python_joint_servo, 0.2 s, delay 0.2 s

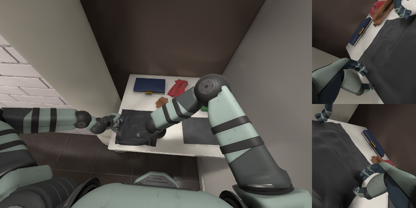R joints 104 -13 50 107 59 32 25, 421 37 27, -1 1 -100, 100 7 -1, 30, tips 12 18 105, 20 61 105, 5 61 105, -8 34 56. L joints 105 62 39 127 24 43 -54, 421 249 28, 0 0 -100, -100 9 0, 30, tips 13 -18 105, 20 -61 105, 5 -61 105, -8 -34 55. Torso joints 787. Base. Head 5 54. Camera 127 8 670, 58 5 -81, 8 -100 0
right.servo_j([1.816, -0.219, 0.870, 1.866, 1.036, 0.564, 0.441])
right.gripper.move(0.030)
right.move_thumb(0.012, 0.018, 0.105)
right.move_index(0.020, 0.061, 0.105)
right.move_middle(0.005, 0.061, 0.105)
right.move_ring(-0.008, 0.034, 0.056)
left.servo_j([1.826, 1.079, 0.680, 2.225, 0.421, 0.751, -0.934])
left.gripper.move(0.030)
left.move_thumb(0.013, -0.018, 0.105)
left.move_index(0.020, -0.061, 0.105)
left.move_middle(0.005, -0.061, 0.105)
left.move_ring(-0.008, -0.034, 0.055)
torso.move(0.787)
base.move(0.000, 0.000, 0.000)
head.move(0.080, 0.949)

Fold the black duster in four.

right.servo_j([1.795, -0.236, 0.840, 1.843, 1.015, 0.574, 0.443])
right.move_thumb(0.013, 0.018, 0.105)
left.servo_j([1.785, 1.068, 0.673, 2.201, 0.363, 0.762, -0.972])
left.move_thumb(0.012, -0.019, 0.105)
left.move_middle(0.005, -0.060, 0.104)
